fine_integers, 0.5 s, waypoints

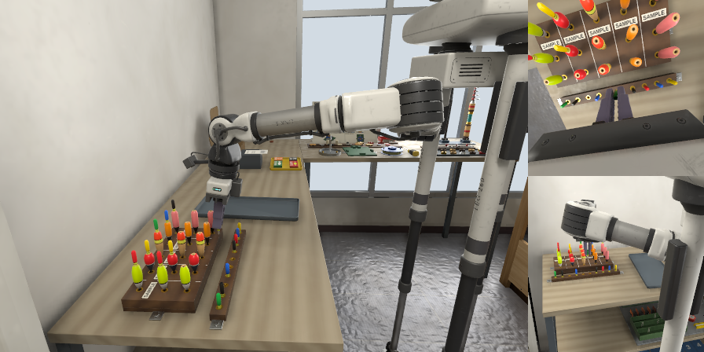R 787 218 122, 17 -1 -99, -5 -100 0, 8. Base. Camera 657 866 457, 2 -95 -32, -100 -2 -2
78655,21790,12231,31269,-747,2612,757,0,0,0

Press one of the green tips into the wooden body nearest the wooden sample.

87178,22566,14871,31310,-620,2712,0,-61,25,1
